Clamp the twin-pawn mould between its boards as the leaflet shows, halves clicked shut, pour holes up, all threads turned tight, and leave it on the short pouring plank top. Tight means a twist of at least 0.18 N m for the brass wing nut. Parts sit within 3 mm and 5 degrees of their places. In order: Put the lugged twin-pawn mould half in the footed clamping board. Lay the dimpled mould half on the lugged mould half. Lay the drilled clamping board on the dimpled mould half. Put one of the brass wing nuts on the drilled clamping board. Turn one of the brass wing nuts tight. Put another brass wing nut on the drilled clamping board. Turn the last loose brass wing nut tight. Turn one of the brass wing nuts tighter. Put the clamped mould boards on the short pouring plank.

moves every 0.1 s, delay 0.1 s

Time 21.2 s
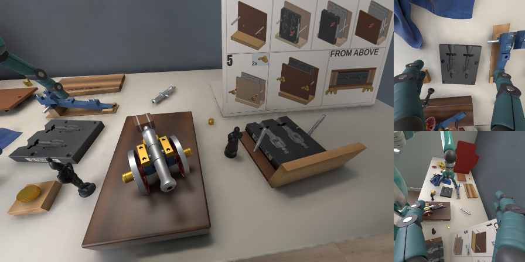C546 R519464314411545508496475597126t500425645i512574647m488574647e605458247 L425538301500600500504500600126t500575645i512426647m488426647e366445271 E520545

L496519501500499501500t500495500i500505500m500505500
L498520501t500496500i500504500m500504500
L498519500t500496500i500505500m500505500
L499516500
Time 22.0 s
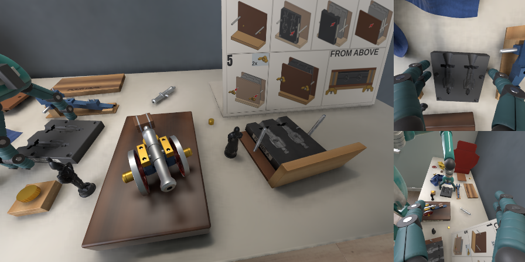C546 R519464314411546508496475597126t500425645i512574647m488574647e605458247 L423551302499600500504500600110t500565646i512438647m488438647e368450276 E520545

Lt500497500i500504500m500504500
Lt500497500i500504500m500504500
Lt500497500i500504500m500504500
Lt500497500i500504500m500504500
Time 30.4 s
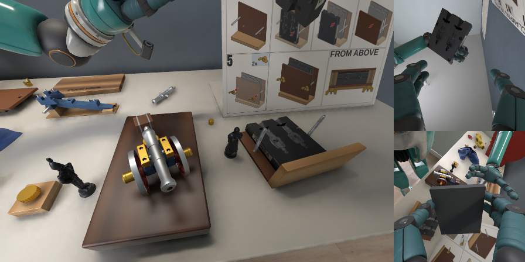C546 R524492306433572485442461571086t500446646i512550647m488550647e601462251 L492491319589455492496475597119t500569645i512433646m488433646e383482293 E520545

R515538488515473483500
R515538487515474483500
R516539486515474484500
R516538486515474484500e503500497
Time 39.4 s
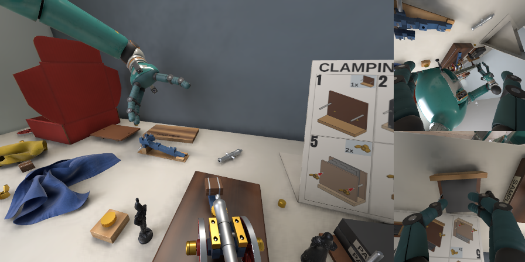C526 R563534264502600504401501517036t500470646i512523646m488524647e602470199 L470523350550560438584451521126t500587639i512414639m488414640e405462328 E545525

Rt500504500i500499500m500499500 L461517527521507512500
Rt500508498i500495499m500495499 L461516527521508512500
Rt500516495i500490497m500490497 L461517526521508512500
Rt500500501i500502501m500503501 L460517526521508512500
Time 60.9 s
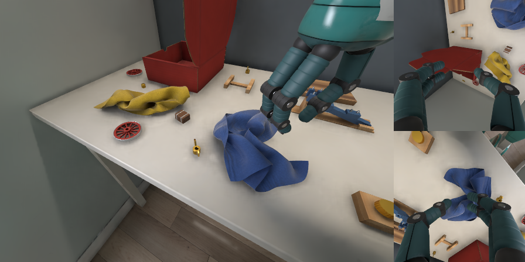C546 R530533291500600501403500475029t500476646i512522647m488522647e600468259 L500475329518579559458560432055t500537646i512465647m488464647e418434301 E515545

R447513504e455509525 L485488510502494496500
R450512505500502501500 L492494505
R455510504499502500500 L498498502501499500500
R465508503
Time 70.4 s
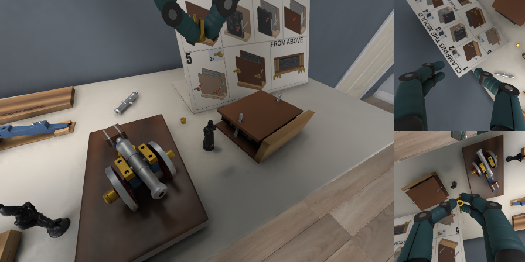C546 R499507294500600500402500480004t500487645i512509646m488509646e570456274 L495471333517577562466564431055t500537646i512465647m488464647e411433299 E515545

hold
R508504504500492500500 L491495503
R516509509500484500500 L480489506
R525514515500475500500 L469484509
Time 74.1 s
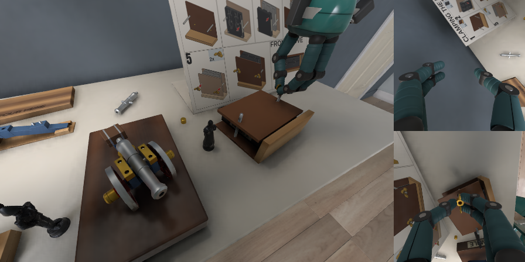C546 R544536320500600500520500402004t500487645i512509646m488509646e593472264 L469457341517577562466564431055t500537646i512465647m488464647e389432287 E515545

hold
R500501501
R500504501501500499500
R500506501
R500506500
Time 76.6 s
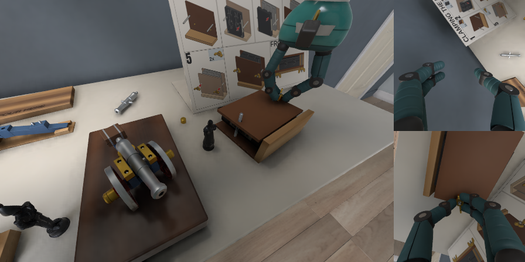C546 R544541320499600500423500564005t500487645i512507646m488509646e592479263 L469457341517577562466564431055t500537646i512465647m488464647e389432287 E515545

R499501500499560500500t500511495i500494497m500491496e499503499
R499501500499560499500
R499501500500555499500t500513495i500493497m500490496
R500501500500535500500t500510496i500495498m500492497
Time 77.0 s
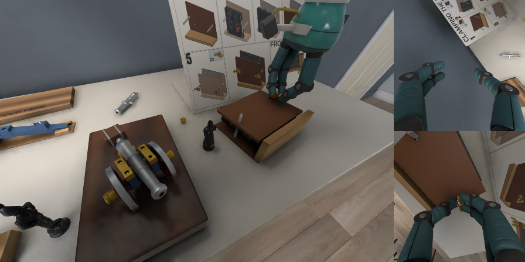C546 R544541320499600500501500600004t500487645i512507646m488509646e592482263 L469457341517577562466564431055t500537646i512465647m488464647e389432287 E515545

Rt500512495i500493497m500491496
Rt500513494i500492496m500489495
Rt500515494i500491496m500488495
R500500500t500511495i500493497m500491496 L501501499
R500499500t500504499i500498499m500497499 L505509496499502501500
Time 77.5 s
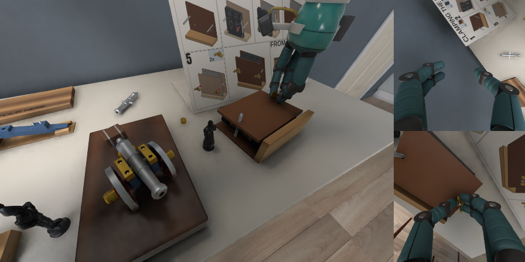C546 R544541320499600500521500598004t500487645i512507646m488509646e592483262 L469457341517577562466564431055t500537646i512465647m488464647e389432287 E515545

R500497499500500499500t500499500i500501500m500501500 L510518492497505502500
R500496499t500498500i500502500m500502500 L517528488495509503500
Rt500496500i500503500m500503500 L521536485494511503500
R500497500t500495500i500504500m500503500 L523541482494512503500e509509510
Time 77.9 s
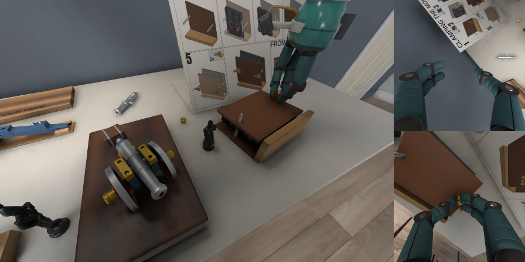C546 R544540319500600500521500598008t500486646i512510646m488511646e592482262 L473464338519579558459560431055t500537646i512465647m488464647e391434289 E515545

R500498500t500488500i500515500m500513500 L524542481494513504500
R500498501t500481500i500522500m500520500 L525541482494513504500
R501498503t500483500i500522500m500521500 L525542483493513504500
R501499503 L524542482493513504500
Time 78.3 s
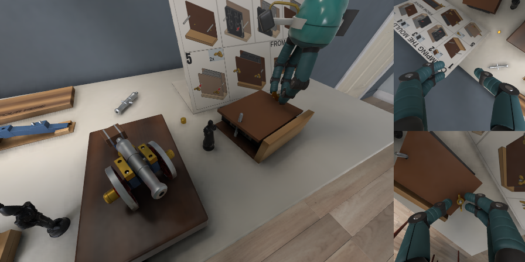C546 R544539320500600500521500598030t500474646i512521646m488522646e592482263 L484482330524585546443551435055t500537646i512465647m488464647e396439294 E515545

R501500503t500495500i500507500 L524541482494513503500
R500500503 L525541482494512503500
R500500503 L525541482493512504500
R501500503 L525542482493513504500e526519512
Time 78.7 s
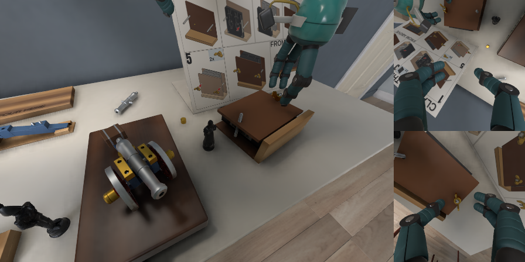C546 R544539321500600500521500598055t500463646i512535646m488536646e591482263 L495501322527591533429541443055t500537646i512465647m488464647e405447301 E515545

R501500503 L525542483494513504500e526519511
R501500503 L524541483494513504500
R501501503 L523542482494512503500
L520540486495510502500
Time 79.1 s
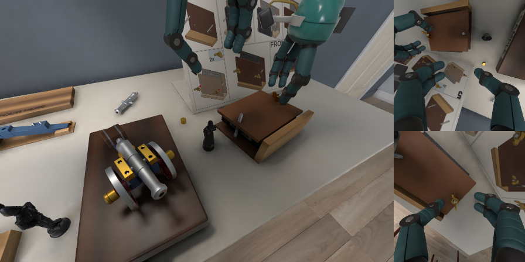C546 R545539322500600500521500598056t500463646i512535646m488536646e590482264 L506520314525595518416531455055t500537646i512465647m488464647e417457306 E515545

L514538490497507502500
L507531494498504501500
L503523498
L501513500
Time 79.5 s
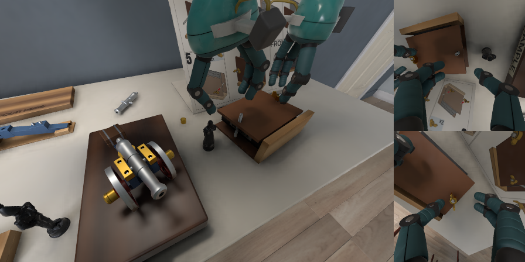C546 R545539323500600500521500598056t500463646i512535646m488536646e590481264 L512536309524597510411526463055t500537646i512465647m488464647e425466308 E515545

R500501500 L500504500
hold
hold
hold
hold
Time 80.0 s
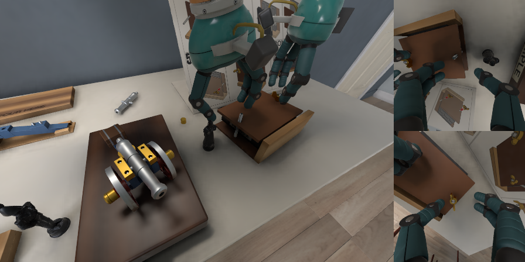C546 R545539323500600500521500598056t500463646i512535646m488536646e590481264 L512539309524597510411526463055t500537646i512465647m488464647e426469308 E515545

L498503501
L495509503
L495512504
L497510502
L499507500
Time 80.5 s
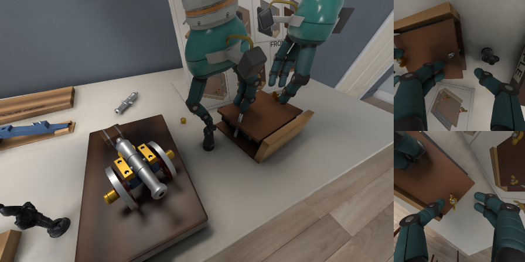C546 R545539323500600500521500598056t500463646i512535646m488536646e590481264 L511542310524597510411526463055t500537646i512465647m488464647e424470307 E515545

R500500500 L499508500
L499509500
L499509500
Li500499501
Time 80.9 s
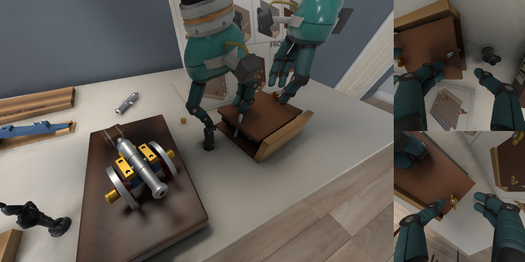C546 R545539323500600500521500598056t500463646i512535646m488536646e590482264 L511543311526596511411528463056t500537646i512464646m488464646e424471307 E515545

hold
Lm500500501
R499498504 L499509500m500500502
R497498510 L499511500
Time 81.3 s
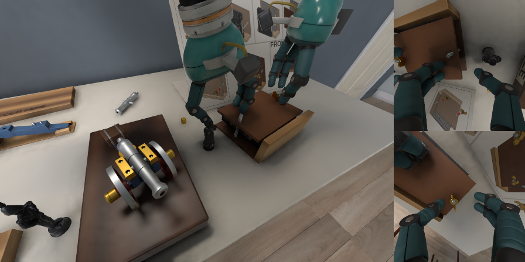C546 R545539323500600500521500598056t500463646i512535646m488536646e590482264 L511543311527596511412529463056t500537646i512464646m488464646e423471307 E515545

R495498513 L499513500
R494499513 Li500499502m500499502
R496499513 L499514500
R499500513
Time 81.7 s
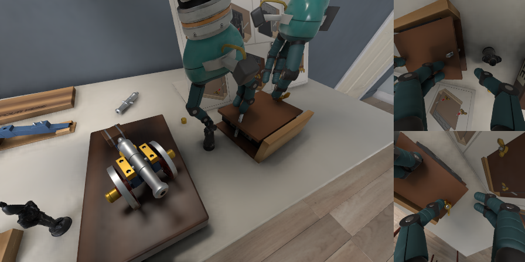C546 R543539328500600499521500598056t500463646i512535646m488536646e586481267 L511544311528595512412530464056t500537646i512464646m488464646e423472307 E515545

R502500513
R507500513
R510499511t500503499 Li500499502
R512499508t500504499 Lm500499502
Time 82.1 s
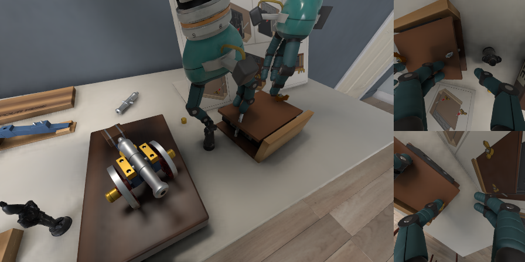C546 R544539332500600499521501598059t500460646i512535646m488536646e582480269 L511544311528595512412531464056t500537646i512464646m488464646e423472307 E515545

R514499504t500505499
R516500499t500505499 Li500499502
R514501495t500504500
R512501491 Lm500499502
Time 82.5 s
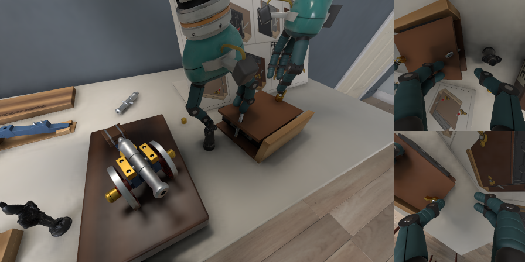C546 R548539333500600500521500598055t500464645i512535646m488536646e584480268 L511544311528595512412531464056t500537646i512464646m488464646e423472307 E515545

R508501489
R503501488t500498501
R498501489t500496501
R494501491t500494501 Li500498502
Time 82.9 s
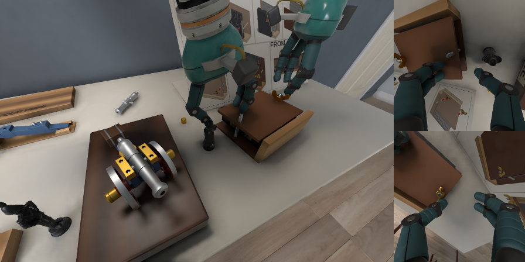C546 R550539328500600500521500598049t500469645i512535646m488536646e589481265 L511544311528595512412531464056t500537646i512464646m488464646e423472307 E515545

R491501493t500492501
R489501495t500490501e498498502
R490502497t500488501 Lm500498503
R493502498t500485502
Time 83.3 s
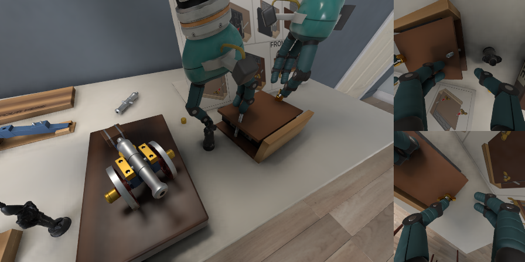C546 R547538326501600501522499598047t500472644i512535646m488536646e589481265 L511543311528595512412531464055t500537646i512465646m488465646e422472307 E515545

Rt500482502 Li500497502
Rt500480502
Rt500478502 Li500496502m500497502
Rt500477502
Rt500475501
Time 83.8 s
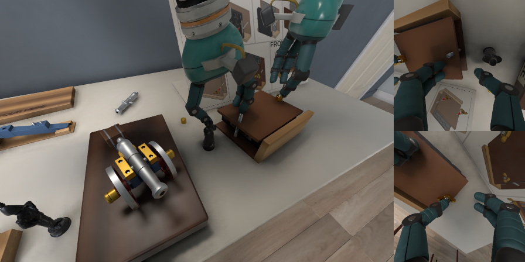C546 R547538326501600500521499598047t500471644i512535646m488536646e589480265 L511543311528595512412531464055t500537646i512465647m488465647e422472307 E515545

R494503496t500474501 L499514500m500496502
R492505494499500502500t500473501 Li500495502
R489506494t500473501
R485506497t500471501
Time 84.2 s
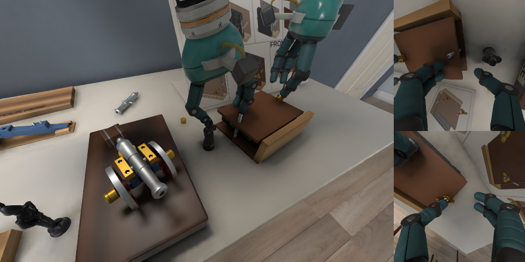C546 R547538326500600501522499598050t500469644i512535646m488536646e589480265 L511543311528595512412531464056t500537646i512464647m488464647e422472307 E515545

R483506503t500471500 L499514500i500496501
R482507507t500472500 Li500498500m500497501
R482507510t500474500
R491507510 Li500501500m500499501
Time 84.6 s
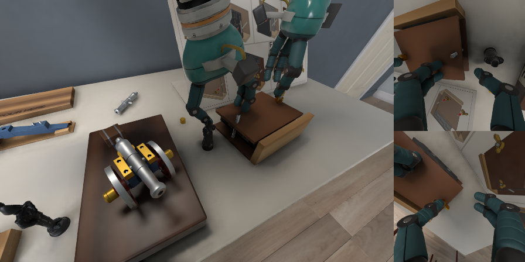C546 R543539328499600499520501598062t500457645i512535646m488536646e585480267 L511544311528595512412530464060t500537646i512459647m488461647e422472307 E515545

R504501512t500502500 Li500504500m500501501
R511499511t500518501 L499513500i500506500m500504502
R512501507t500521501 Li500508500m500505502
R513502502 L498515500i500508500m500505502
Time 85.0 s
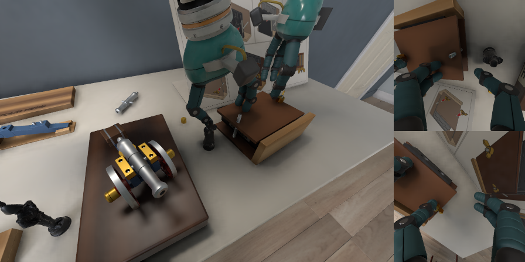C546 R544539332499600500521500598067t500452646i512535646m488536646e582480268 L511544311528595512412530464061t500537646i512458647m488460646e423472307 E515545

R514503497t500510499 Li500509500
R516503494t500508499 L498516500i500510500m500506502
R509502490t500503499 Lm500507502
R504502488 Li500510500
